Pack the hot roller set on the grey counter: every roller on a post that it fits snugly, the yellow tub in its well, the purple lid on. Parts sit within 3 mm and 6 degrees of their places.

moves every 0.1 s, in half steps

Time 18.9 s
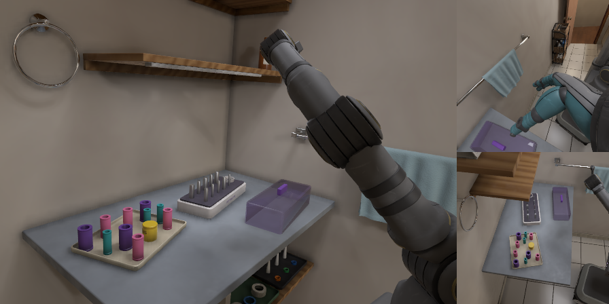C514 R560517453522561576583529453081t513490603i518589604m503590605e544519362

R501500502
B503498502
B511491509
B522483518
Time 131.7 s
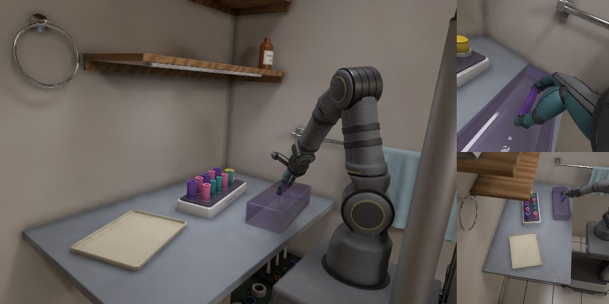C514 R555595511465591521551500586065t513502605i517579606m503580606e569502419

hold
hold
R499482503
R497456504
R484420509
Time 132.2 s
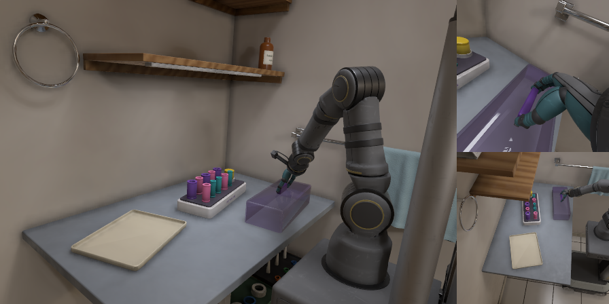C514 R555593511465591521551499586065t513502605i517579606m503580606e572502418

R467396511500498500500
R438386520
R412392527498494501500
R389406535498494501500
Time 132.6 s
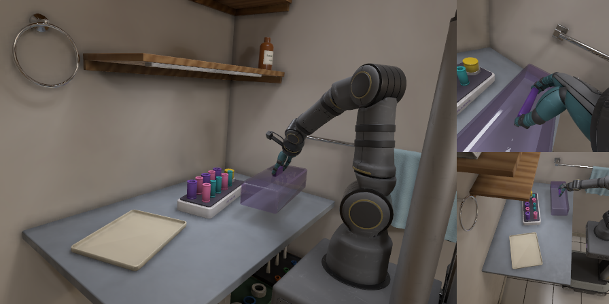C514 R548576514465591521550499587065t513502605i517579606m503580606e578501415

R375420539498494501500
R368434542500494500500
R362446543500494500500
R361458546501492502500
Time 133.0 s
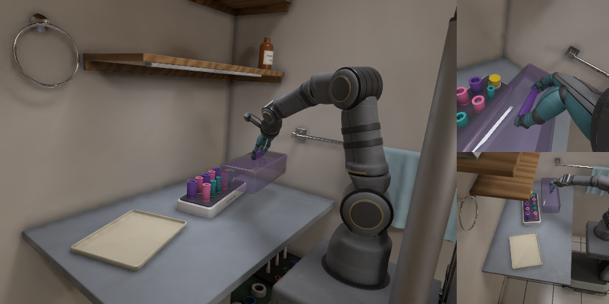C514 R528565520465592519547500588065t513502605i517579606m503580606e567503419

R361468546
R369478544501494502500
R379488541503494501500
R396502534
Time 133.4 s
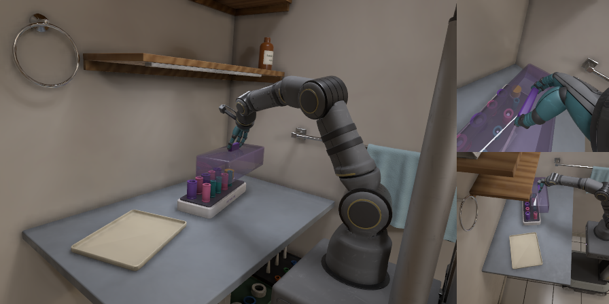C514 R506561527464592518544500590065t513502605i517579606m503580606e553510427

R413512529501496502500
R439522522
R460526515500498500500
R480520509
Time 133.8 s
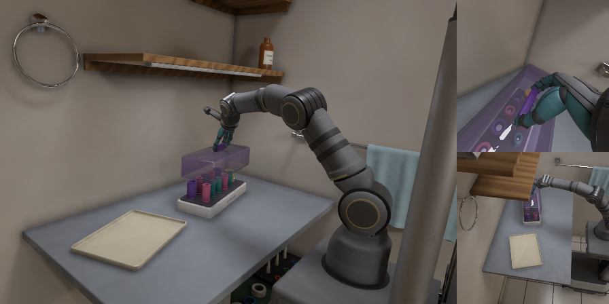C514 R494564531463591517543500590065t513502605i517579606m503580606e545517433

hold
hold
Ri501487501
R502498499
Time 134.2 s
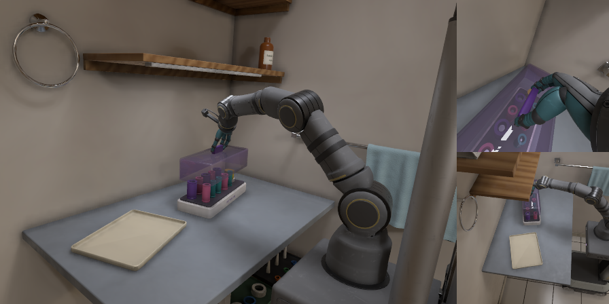C514 R493566532463591517542500591065t513502605i517579606m503580606e544518433

hold
R502506499501498502500
R502522499
R502540499
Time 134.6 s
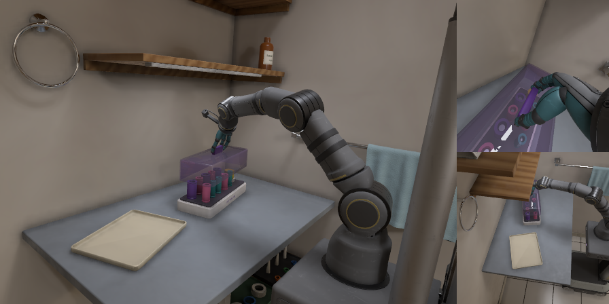C514 R493567532463591517542500591065t513502605i518579606m503580606e544517433

R500554500501498502500
R500560500t502522499i499487501
R502560499
R503554501
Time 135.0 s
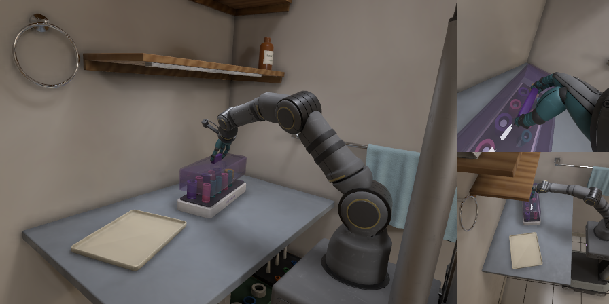C514 R493576532462591517541500591065t513502605i518580606m503580606e543519433

R503546501
R503536501
R500528500
R502520499
